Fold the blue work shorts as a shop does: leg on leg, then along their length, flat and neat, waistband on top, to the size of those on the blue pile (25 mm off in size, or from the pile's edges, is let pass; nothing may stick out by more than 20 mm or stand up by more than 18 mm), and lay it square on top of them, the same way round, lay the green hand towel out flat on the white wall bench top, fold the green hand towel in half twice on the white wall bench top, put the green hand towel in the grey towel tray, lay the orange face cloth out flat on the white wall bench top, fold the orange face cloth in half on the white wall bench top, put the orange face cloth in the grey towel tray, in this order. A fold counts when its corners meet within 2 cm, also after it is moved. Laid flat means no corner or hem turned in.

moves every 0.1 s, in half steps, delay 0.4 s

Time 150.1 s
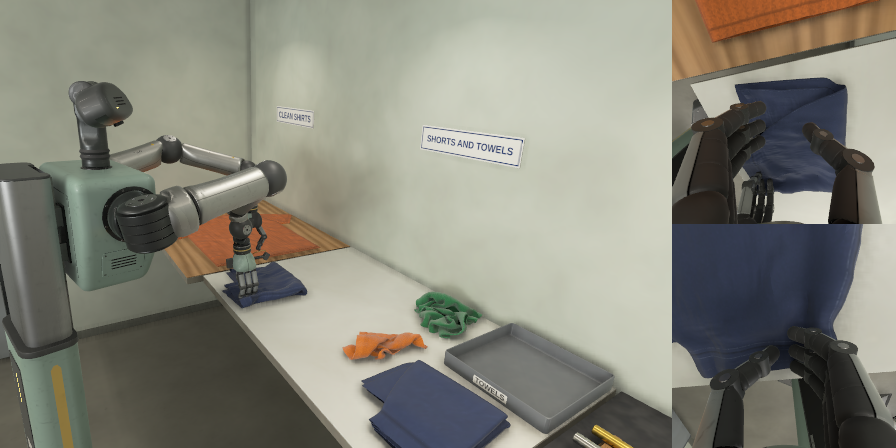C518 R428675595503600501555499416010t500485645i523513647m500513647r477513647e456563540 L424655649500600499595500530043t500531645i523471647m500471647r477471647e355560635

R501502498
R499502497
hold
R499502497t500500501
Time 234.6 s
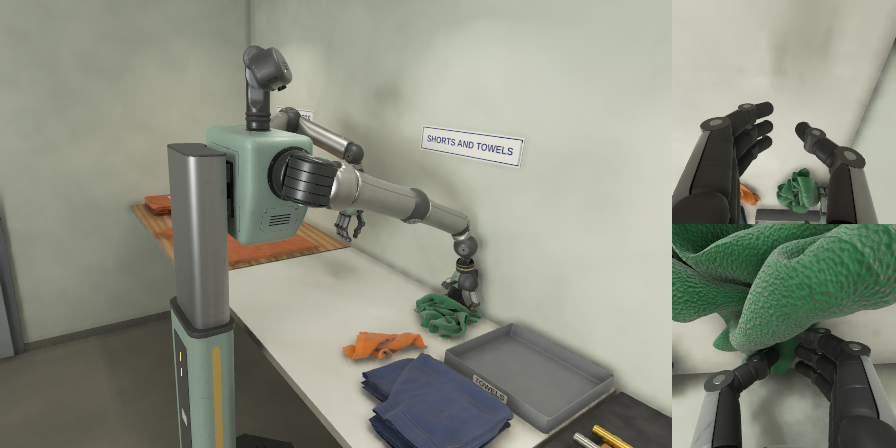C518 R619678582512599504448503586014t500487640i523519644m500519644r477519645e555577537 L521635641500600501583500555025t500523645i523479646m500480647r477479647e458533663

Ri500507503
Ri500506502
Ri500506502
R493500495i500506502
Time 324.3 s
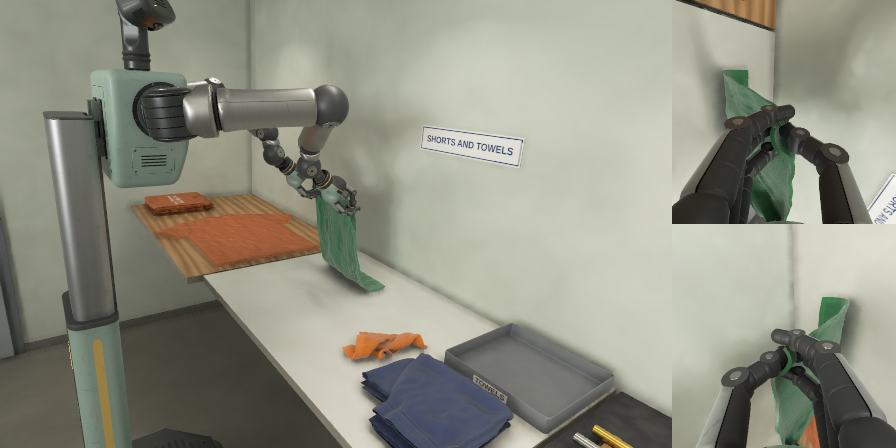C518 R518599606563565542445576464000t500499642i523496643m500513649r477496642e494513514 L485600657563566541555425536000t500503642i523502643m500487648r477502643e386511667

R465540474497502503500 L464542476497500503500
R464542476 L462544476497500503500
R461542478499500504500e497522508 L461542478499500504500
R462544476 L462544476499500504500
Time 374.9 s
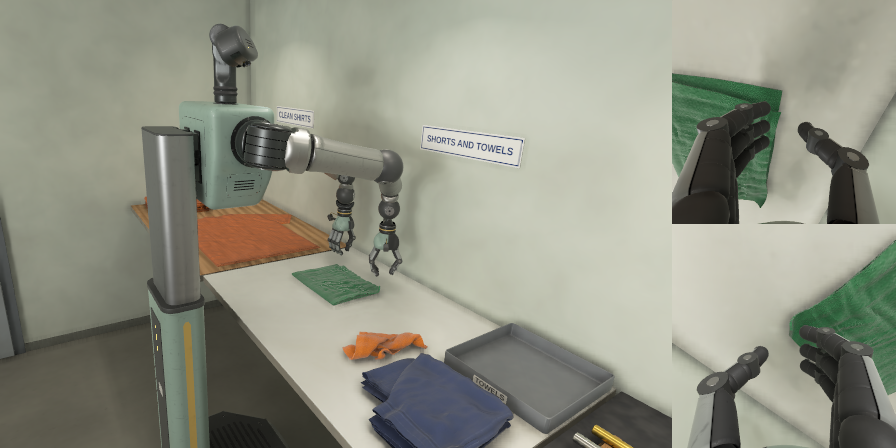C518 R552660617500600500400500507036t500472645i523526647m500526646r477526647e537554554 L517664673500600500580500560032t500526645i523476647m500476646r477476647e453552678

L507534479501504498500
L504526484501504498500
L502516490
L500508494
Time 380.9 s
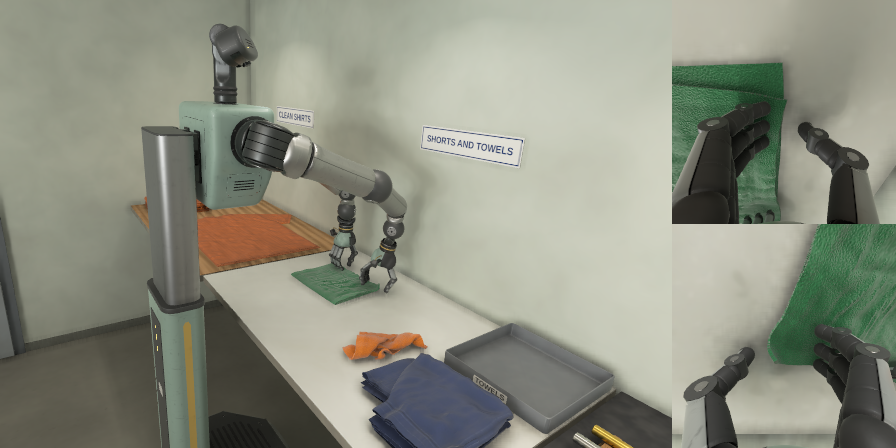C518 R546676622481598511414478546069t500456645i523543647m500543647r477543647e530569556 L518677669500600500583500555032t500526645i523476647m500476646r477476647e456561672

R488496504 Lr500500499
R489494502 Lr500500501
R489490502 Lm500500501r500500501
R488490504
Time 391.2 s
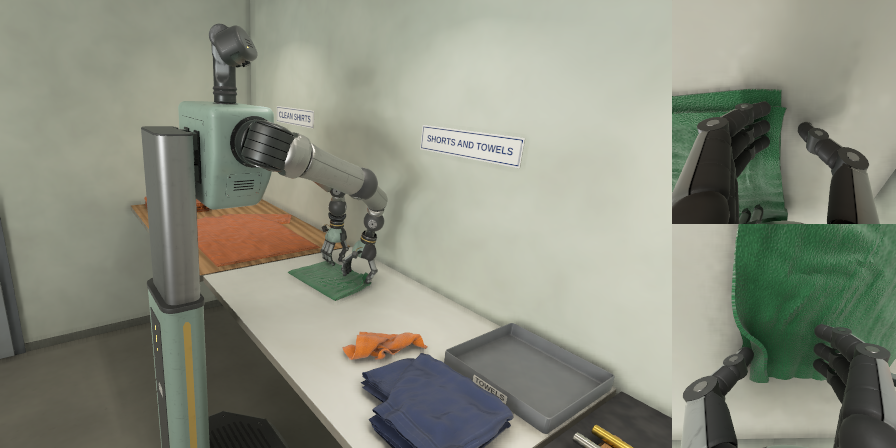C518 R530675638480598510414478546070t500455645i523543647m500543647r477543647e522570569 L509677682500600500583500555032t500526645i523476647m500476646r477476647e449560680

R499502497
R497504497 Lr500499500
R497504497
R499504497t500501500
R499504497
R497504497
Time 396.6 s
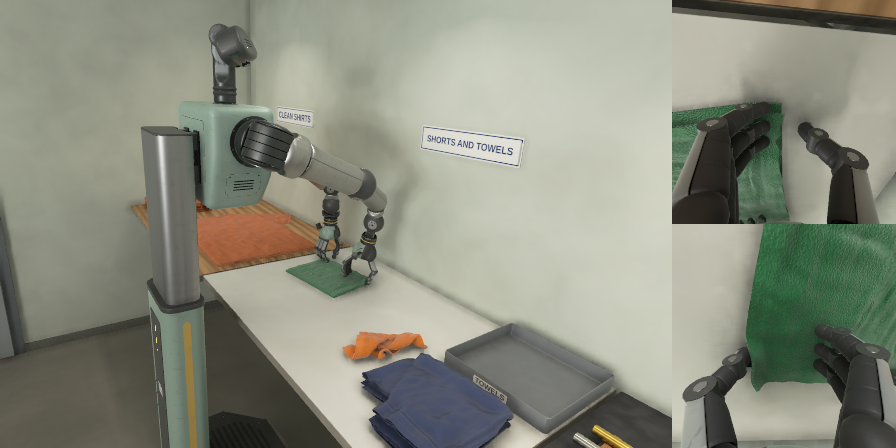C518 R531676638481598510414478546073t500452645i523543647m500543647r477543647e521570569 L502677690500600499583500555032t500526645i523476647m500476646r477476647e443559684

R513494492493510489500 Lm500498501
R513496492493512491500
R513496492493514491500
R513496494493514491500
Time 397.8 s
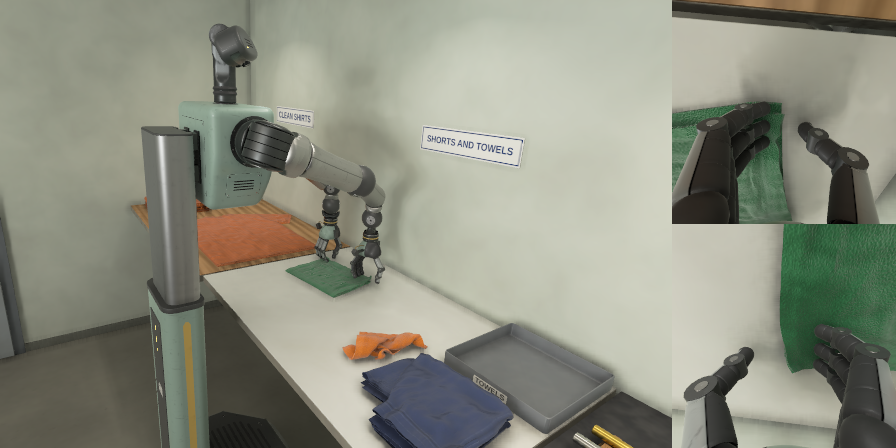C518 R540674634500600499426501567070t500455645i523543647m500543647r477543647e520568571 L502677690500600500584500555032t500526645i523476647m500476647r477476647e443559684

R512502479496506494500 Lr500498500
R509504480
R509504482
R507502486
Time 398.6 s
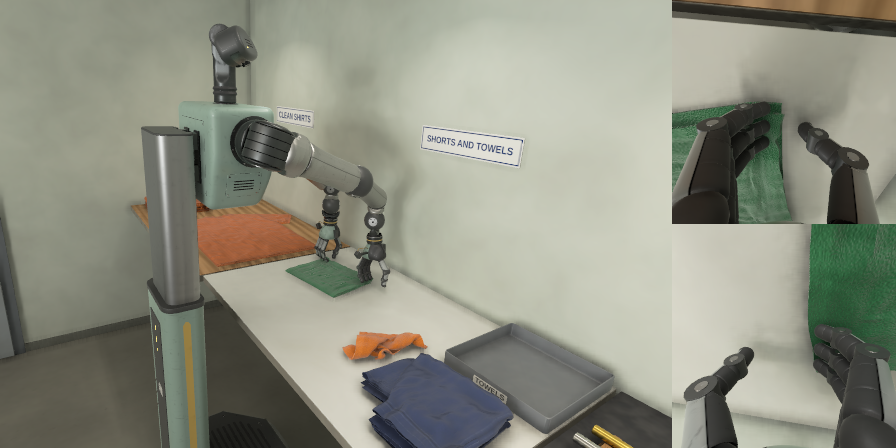C518 R546675628506600492434510574070t500455645i523543647m500543647r477543647e519569573 L502677690500600500584500555032t500526645i523476647m500476647r477476646e443559684

Lm500498501r500499501
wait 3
R497502497
R497504497
hold
R499502497
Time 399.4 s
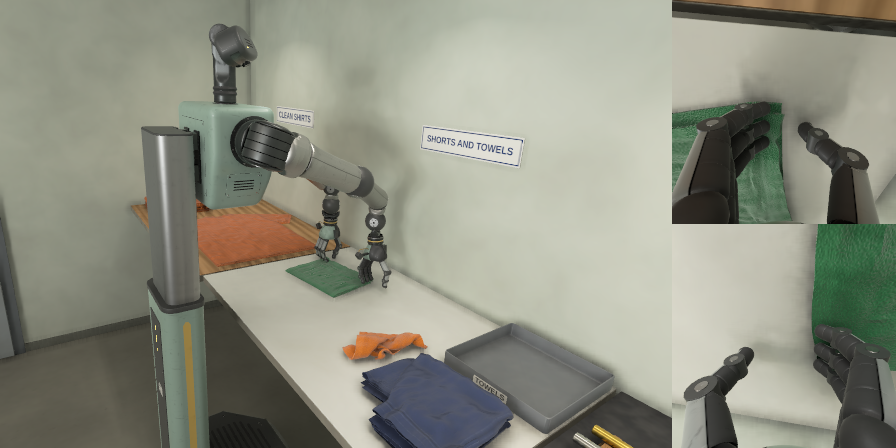C518 R547675627506600492434510574070t500455645i523543647m500543647r477543647e519569572 L502677690500600500584500555032t500526645i523476647m500476646r477476646e443559684

R499504496
R498502495 Lm500498501
hold
Lr500498501
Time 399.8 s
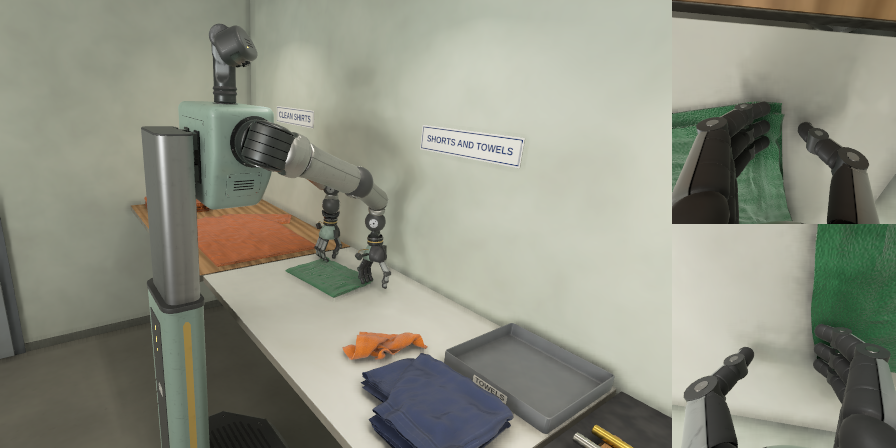C518 R547676628506600493434510574070t500455645i523543647m500543646r477543647e518570573 L502677690500600500584500555032t500526645i523476647m500476646r477476646e443559684

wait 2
R498500495
R498496495 L499498497
R498492495 L499494497
R498488495 L499490496
R498482495 L499482496r500499501
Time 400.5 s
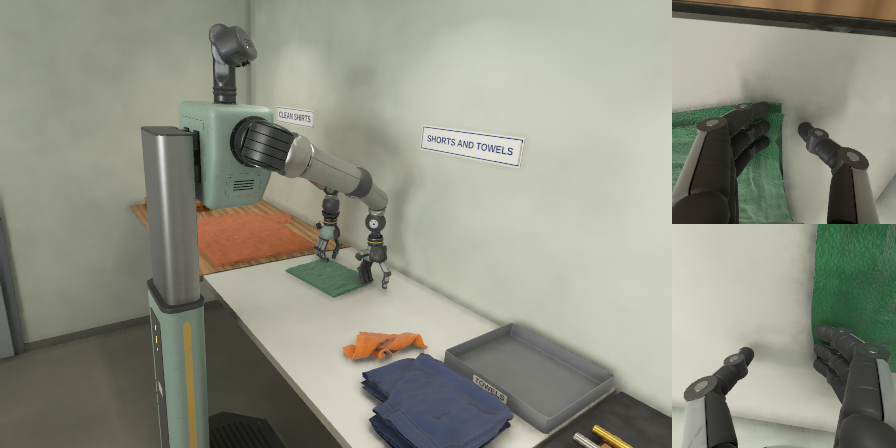C518 R547677628506600493433509574070t500455645i523543647m500543646r477543647e518570572 L502677690500600500584500555032t500526645i523476647m500476647r477476647e443559684

R498478495t500501500i500498500m500498500r500498500 L499476497t500502500i500499500m500497500r500498500
R498476495t500505500i500495500m500495500r500495500 L497474497t500505500i500495500m500496500r500496500
R498474495 L497474497t500508500i500492500m500493499r500493499
R499476497500496500500i500495500m500495500r500495500 L499478496500496500500t500510500i500491500m500492499r500492499
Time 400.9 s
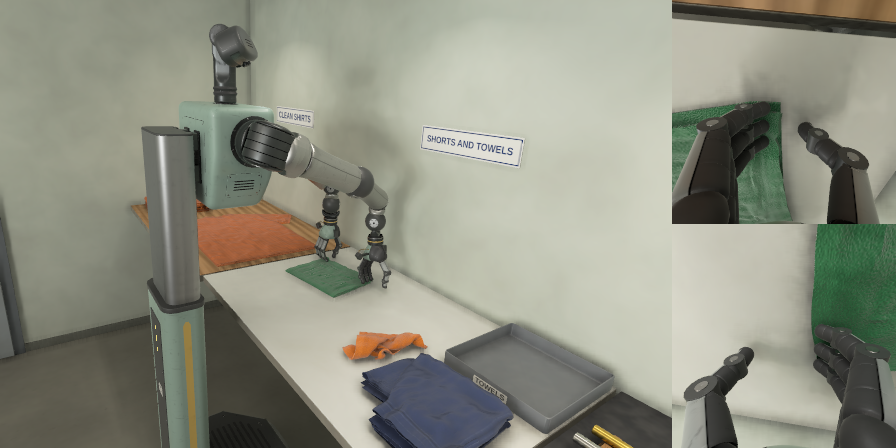C518 R547675627506600493434510574070t500455645i523543647m500543646r477543647e519569572 L502676690500600500584500555033t500526645i523476647m500475647r477475647e443558685

R499482496499492502500t500505500i500495500m500496500r500496500 L501482496500494500500i500493500
R498486493501484503500t500501500i500499500m500499500r500499500 L500484494499492502500
R500486494501480503500t500506499i500497500m500497500r500497500 L499484491499490502500t500502500r500498500
R501484492501478503500t500501500i500499500m500499500r500498500 L501484485500488500500
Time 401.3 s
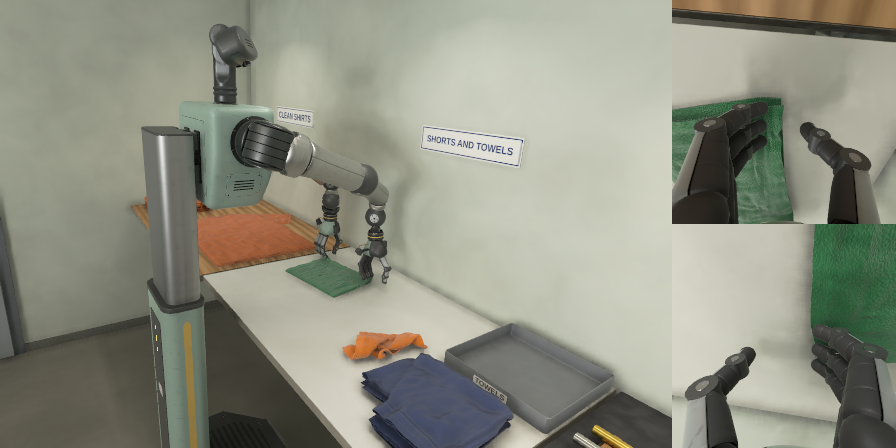C518 R547670627506600493433510574063t500458645i523539647m500539647r477539647e523566570 L502671690500600500583500555043t500531645i523470647m500470647r477470647e441554687

R502484490501476503500t500503500i500498500 L502482484500488500500
R502486490501472503500t500501500i500499500m500499500 L501482479498486499500
R504486489501470503500 L503482474498486499500
R505486487501472503500 L503484469500486500500
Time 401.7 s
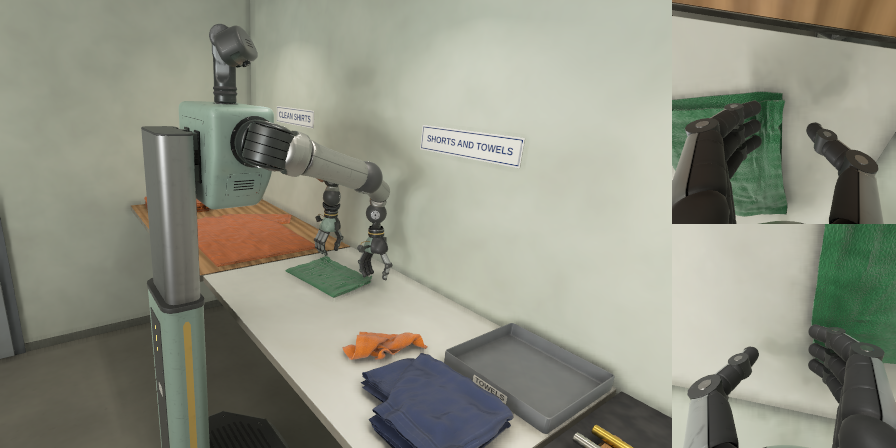C518 R547667627506600494424508565056t500462645i523536647m500536647r477536647e526564567 L502668689500600500579501561054t500536645i523465647m500465646r477465646e441553687

R505486485501472503500 L504486465499486502500
R505488485501472504500 L505486462499486502500
R505490487501472504500 L504488459500484500500
R505490487501472503500 L504488459498484499500
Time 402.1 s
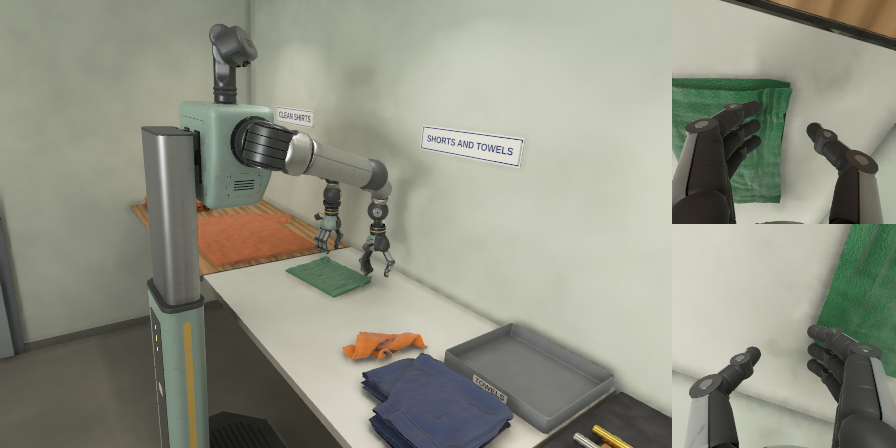C518 R547665626505600496414507550054t500463645i523535647m500535647r477535647e528562564 L503665685500600499574501568054t500536645i523465647m500465646r477465647e440552688

R505490487501472503500 L504490459498486499500
R505492487501472503500 L505490457500486500500
R502494488501470503500 L505492457499486502500
R504494489501472503500 L504492455497486501500
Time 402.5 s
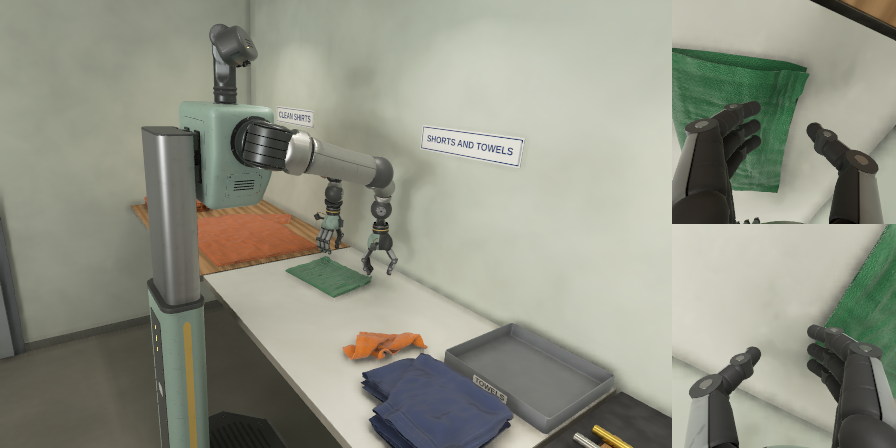C518 R549662623504600497405504530054t500463645i523535647m500535647r477535647e532559560 L504662678499600499565501576054t500536645i523465647m500465646r477465647e441552687

R503494491501472504500 L503494456498486499500
R501494492501470504500 L504494459498484499500
R500496494499468502500 L504496461500486500500
R499496496499466502500 L504496461500486500500
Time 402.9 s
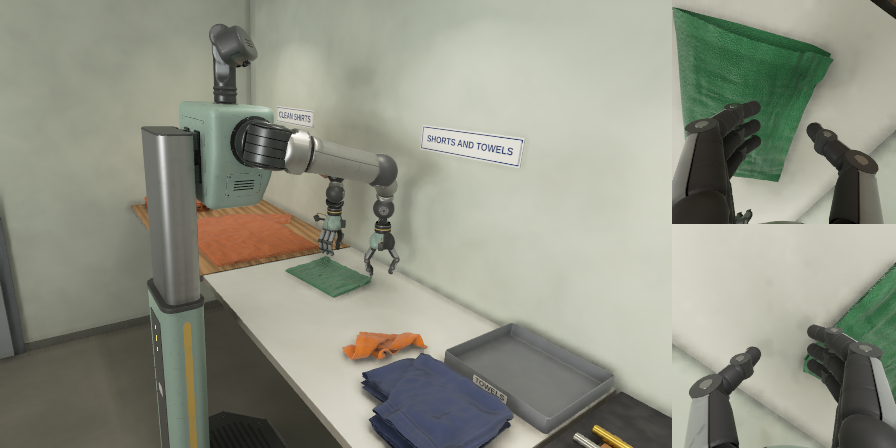C518 R550661621502600499400502508054t500463645i523535647m500535647r477535647e534557557 L505660669499600498557502582054t500536645i523465647m500465646r477465647e443553686

R499496496499464502500 L501498462497486501500e517502487
R499496496499464502500e496486511 L502498465497486501500
R499498496499464502500 L502498465500486500500
R499496497499464502500 L500498466500486500500
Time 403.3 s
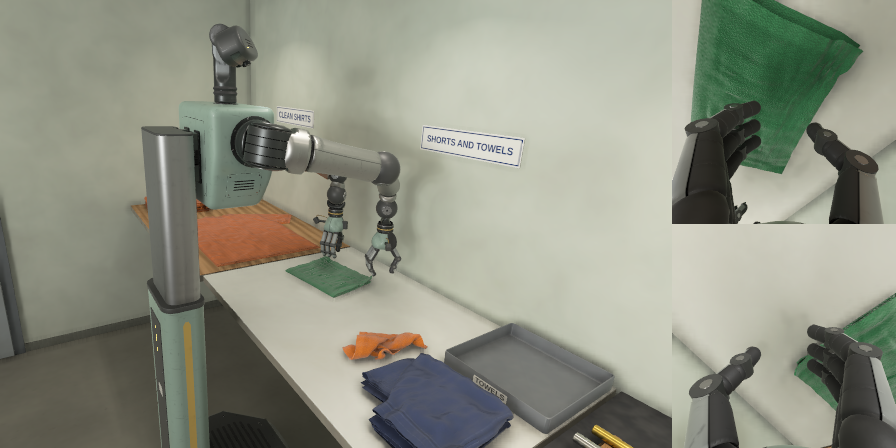C518 R551660620500600499402500482054t500463645i523535647m500535647r477535647e535555556 L507659659500600497546503589054t500536645i523465647m500465646r477465647e445555684

R497496497499464502500 L499498468498486499500
R498496495499464502500 L501498467498486499500
R498498495499462502500 L501498467500486500500
R499498496499462502500 L500498464499486502500
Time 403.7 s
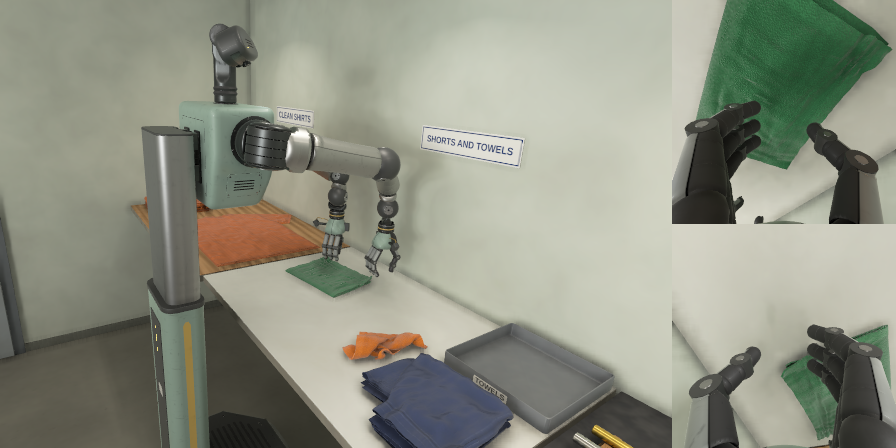C518 R551660619499600499409499459054t500463645i523535647m500535647r477535647e535552557 L507659652499600496537504593054t500536645i523465647m500465646r477465647e447555682

R499498497499464502500 L500500464497486501500
R499498497497464501500 L500500466498486499500
R498496499498464499500 L498500465500486500500
R497496501498466499500 L500498466500486500500
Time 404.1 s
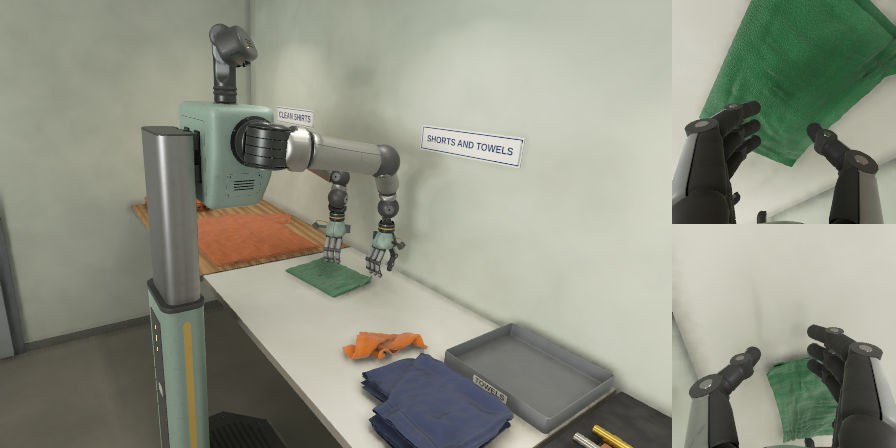C518 R551660619498600498427497432054t500463645i523535647m500535647r477535647e535550559 L508659644500600495525505597054t500536645i523465647m500465646r477465647e450557680

R498498499497468501500 L500498466500486500500
R496500501497468501500 L498500465498486499500
R495500502499468502500 L498500465498486499500
R497498503499468502500 L499500468499488502500
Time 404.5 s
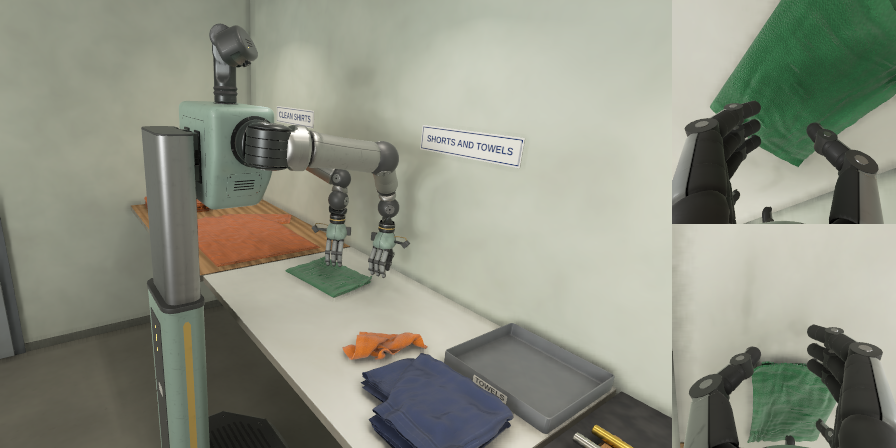C518 R551659619498600496446496416054t500463645i523535647m500535647r477535647e534548560 L508659638500600494516506599054t500536645i523465647m500465646r477465647e451559678

R496498505498470499500 L499500468499488502500
R494498506498472499500 L498500470498488499500
R494498504498474499500e490510516 L497500473498488499500
R494498504498478499500 L498500476500490500500
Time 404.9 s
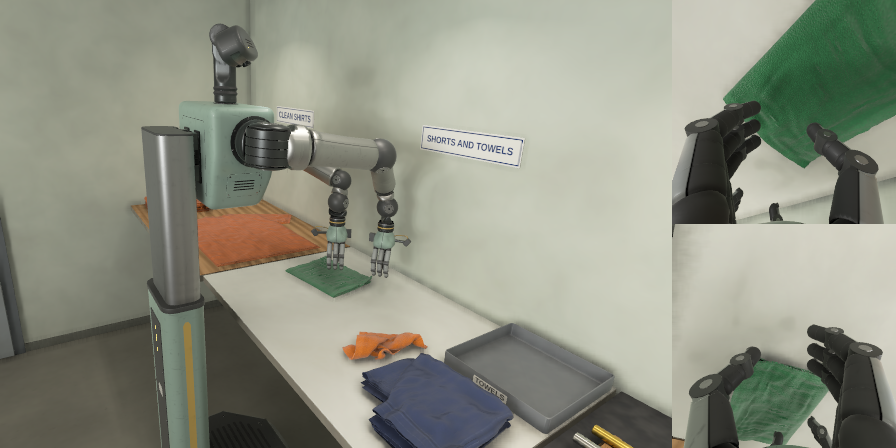C518 R551660619499600494468494405054t500463645i523535647m500535647r477535647e532547563 L508660630501600493505507600054t500536645i523465647m500465646r477465647e453561675

R494500504499480502500 L498500476500492500500
R497500503499482502500 L499500478500492500500
R497500503498484499500 L498500482500492500500
R495498502500486500500e492512510 L499500485500494500500e509494493
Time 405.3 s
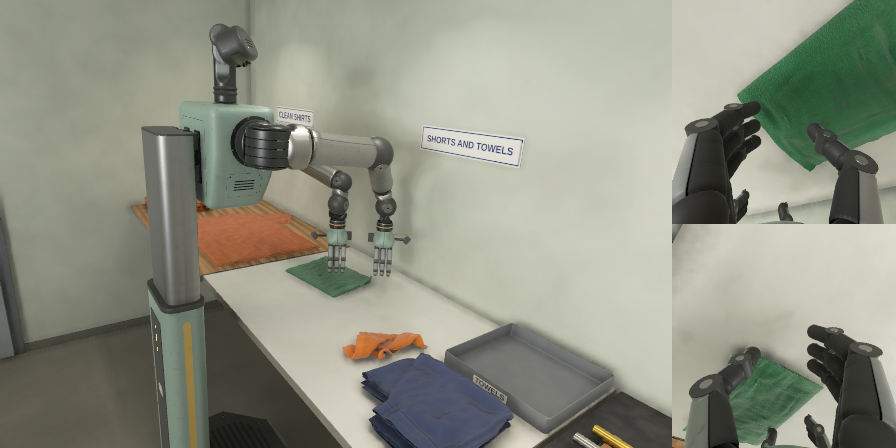C518 R550660621500600493490493401054t500463645i523535647m500535647r477535647e531547566 L508660624501600493496507600054t500536645i523465647m500465646r477465647e454563673

R495498502500488500500 L498500487500496500500e511488493
R496500499500490500500 L498498489500496500500e511488493
R496500499500492500500 L497498490e508488496
R498498499 L498498495500498500500
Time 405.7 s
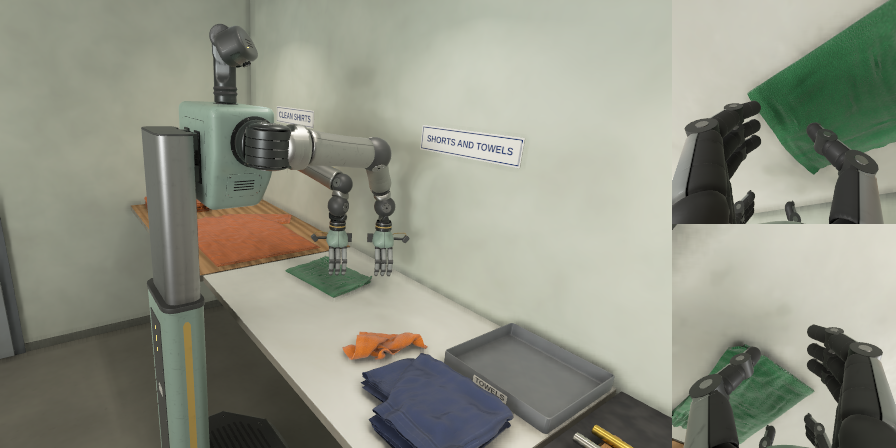C518 R550660622501600492504492400054t500463645i523535647m500535647r477535647e529547568 L508660620501600493490507599054t500536645i523465647m500465646r477465647e456565671

R498498499500498500500 L497500497
hold
hold
R496498499t500498500i500502500m500502500r500502500
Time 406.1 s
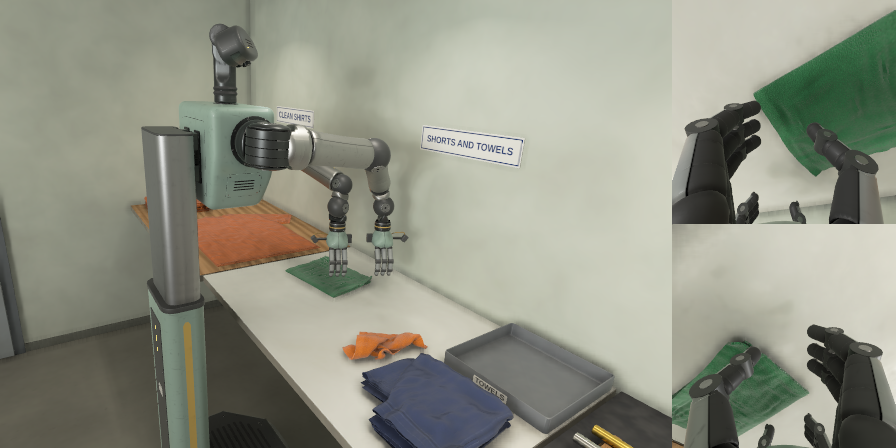C518 R549660622501600492512492401054t500463645i523535647m500535647r477535647e529548568 L508660617501600493487508599054t500536645i523465647m500465646r477465647e458562669

R496498499500502500500t500495500i500505500m500505500r500505500 L499498497
R498498499498506499500t500492500i500508500m500508500r500508500
R498498499498510499500 L497498497499500497500
R496498501500512500500 L498498495
R495498502500514500500 L498498495501500496500
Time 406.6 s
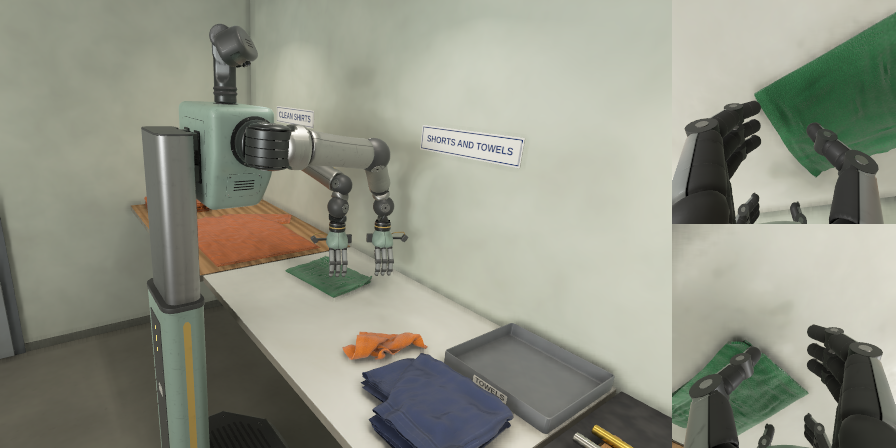C518 R549660623501600492513492401054t500463645i523535647m500535647r477535647e529548568 L508660617501600493486507599054t500536645i523465647m500465646r477465647e458562669

R497498501500518500500 L498498495501500496500
R497498503500522500500 L496500494501500496500
R496498505500524500500 L496500492499500496500
R494498504500528500500 L496500492499500496500
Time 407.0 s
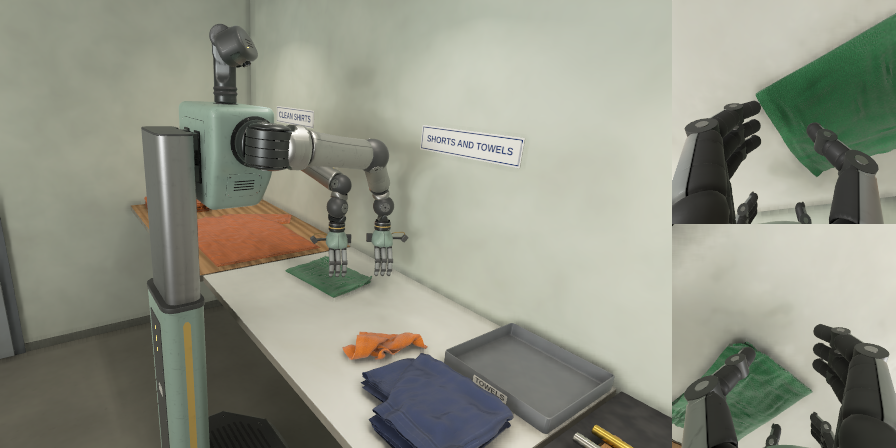C518 R549660623500600491505491401069t500456645i523542647m500543647r477543647e528549569 L508660616502600492486508599054t500536645i523465647m500465646r477465647e458562670

R494500504498532499500 L496500492500500494500
R494500506498532499500 L497500490502500494500
R494498506500534500500 L497500490502500494500
R494498506500538500500 L499500491500500494500
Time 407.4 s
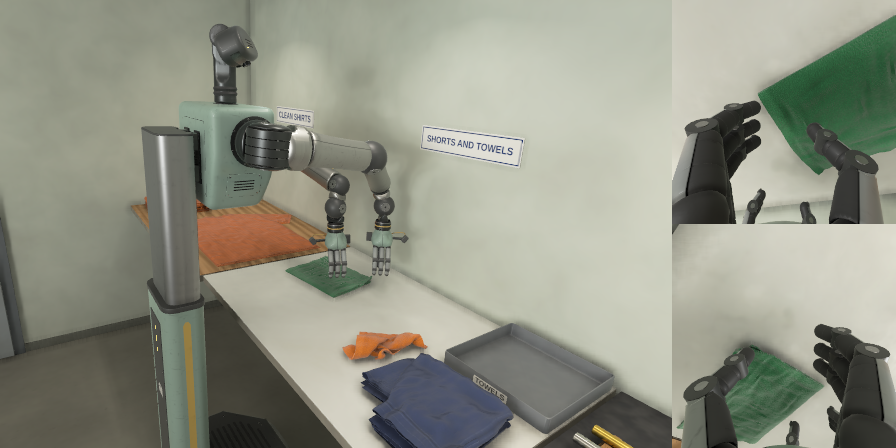C518 R549660624499600491488491401069t500456645i523543647m500543647r477543647e527551571 L508661615505600493487508599054t500536645i523465647m500465646r477465647e457563670

R494500504498538499500 L499500491500500494500
R494500506498538499500 L499500491500500494500
R494498506500536500500 L496502492500500494500
R492500505500536500500 L498502493501500492500
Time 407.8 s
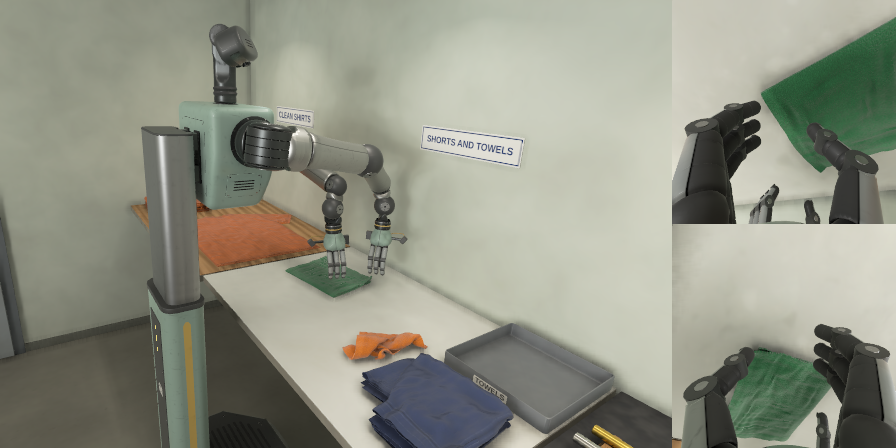C518 R548660626496599491466490407069t500456645i523543647m500543647r477543647e525553572 L507661614509599494487508599054t500536645i523465647m500465646r477465647e457563670

R492500504498536499500 L498502493501502492500
R490498503497536501500 L500502494502500494500
R490498505499536502500 L500502494502500494500
R492500504501536503500e486508510 L498502493500500494500
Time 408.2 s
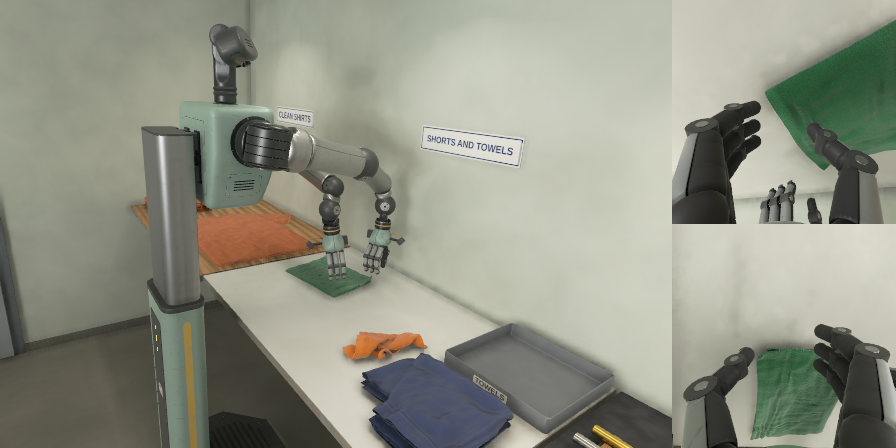C518 R547661628493599491441489420069t500456645i523543647m500543647r477543647e522556575 L508661612514599494487508599054t500536645i523465647m500465646r477465647e456565671

R490500503501536503500 L498502493500500494500
R490500503499536502500e491504507 L500502494501500492500
R490502503499534502500e494502506 L499504496500502494500
R490500503499534502500 L499504496502502494500
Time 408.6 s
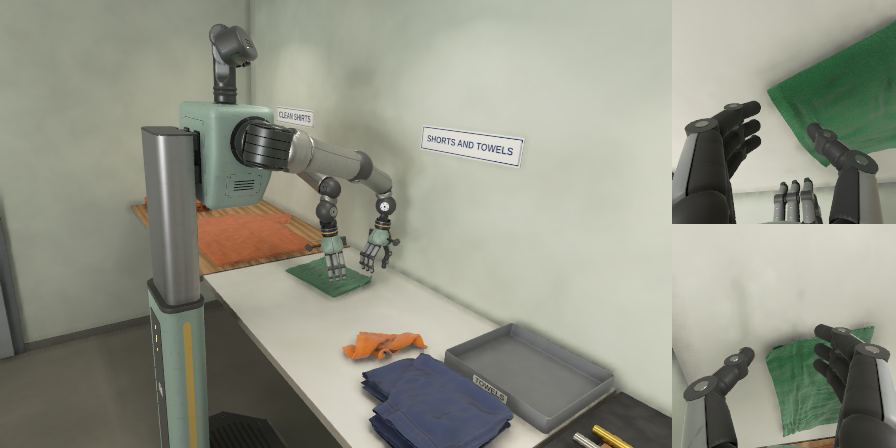C518 R546661630490599492421487440069t500456645i523543647m500543647r477543647e518559578 L508662611519598494488508599054t500536645i523465647m500465646r477465647e455566671

R489500502501536503500 L502502494502500494500
R489502502501536503500 L500504494
R492504499499536502500e498508499 L501506496
R487504502499534502500e501504496 L503506497499500497500
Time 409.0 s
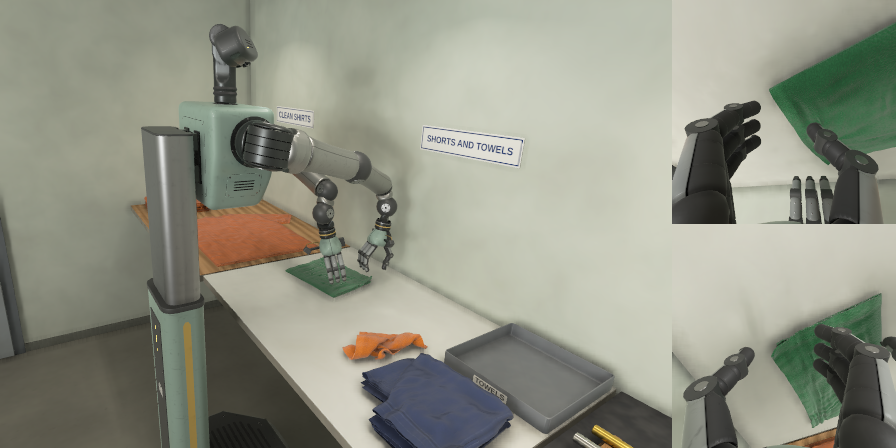C518 R545662632486599495408485463069t500456645i523543647m500543647r477543647e517559579 L508663610524597494489508599054t500536645i523465647m500465646r477465647e454567672

R489502502499534502500e503504492 L503506497
R487504502499536502500e502510494 L501508496501500498500
R489504502501536503500 L501510496
R489504502501534503500 L505512498501500498500
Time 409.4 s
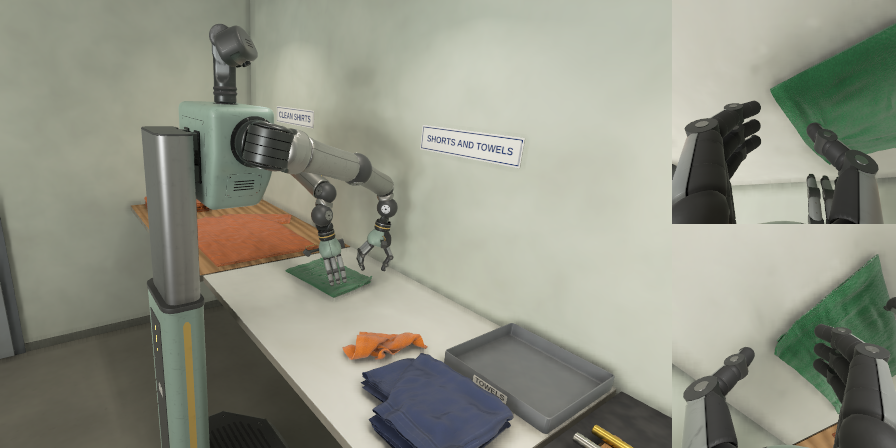C518 R543663634483599499402483493069t500456645i523543647m500543647r477543647e518560577 L509665609526596495489508599054t500536645i523465647m500465646r477465647e453568672

R489506502501532503500 L504512499
R486506503499532502500 L503512499501500498500
R486506503499530502500 L504512499
R484508503502526501500 L504512499501500498500
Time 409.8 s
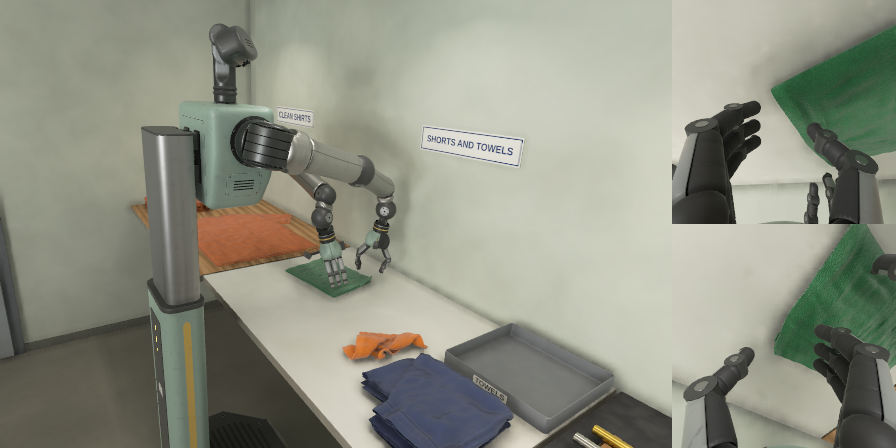C518 R541664636482598504404481520069t500456645i523543647m500543647r477543647e520562574 L510667609527596495489508599054t500536645i523465647m500465646r477465647e454569671

R485512501502524501500 L504510499501500498500
R489510502502522501500 L504510499
R490512503502520501500 L502510501501500498500
R491512501502516501500 L502508501
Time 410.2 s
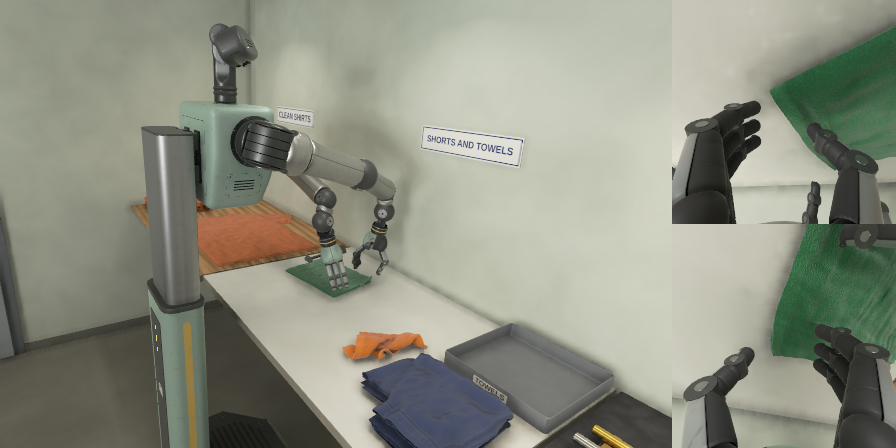C518 R540666637481598507410480540069t500456645i523543647m500543647r477543647e522564572 L511670609528596495489508599054t500536645i523465647m500465646r477465647e453571670

R494514500500510500500 L502506501
R496514501500504500500 L503504499
R496516501 L500504500499500497500
R496514499 L500504500
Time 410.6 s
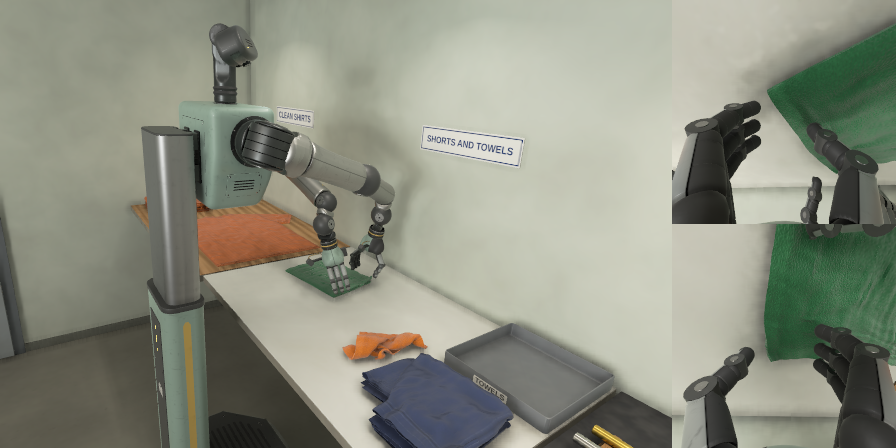C518 R537669638483598512420479556069t500456645i523543647m500543647r477543647e523568568 L512673609529595496489508599054t500536645i523465647m500465646r477465647e453572669

R497508497
R497504497
hold
hold
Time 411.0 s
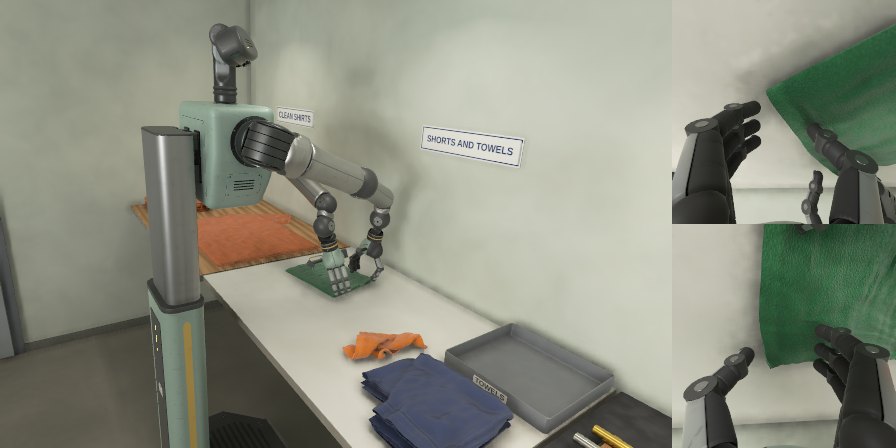C518 R537673639483598513422479558069t500456645i523543647m500543647r477543647e521570570 L513674609530595495490508599054t500536645i523465647m500465646r477465647e453573669

R497498497
hold
hold
R498500495500502500500 L498500499
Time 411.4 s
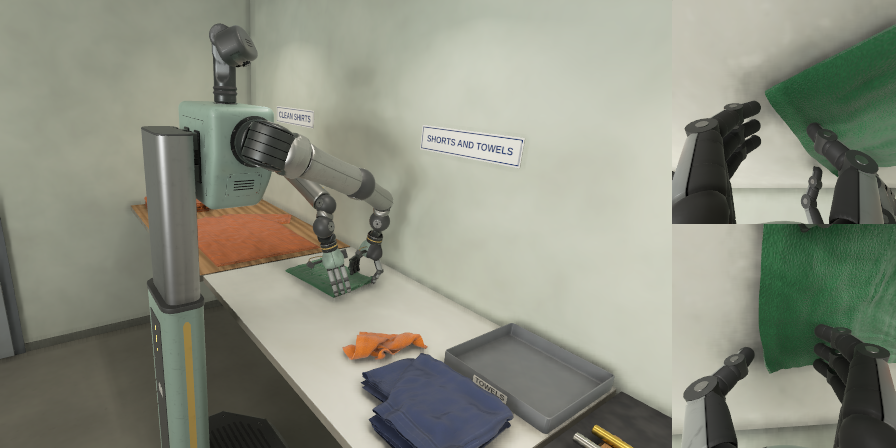C518 R537675639483598513421479558069t500456645i523543647m500543647r477543647e520570570 L513674609530595495490508599054t500536645i523465647m500465646r477465647e453573669

R496504494
R493504495
R489500500 L500500500
R489496502
R489494502 L499500497
R489492502 L497500497
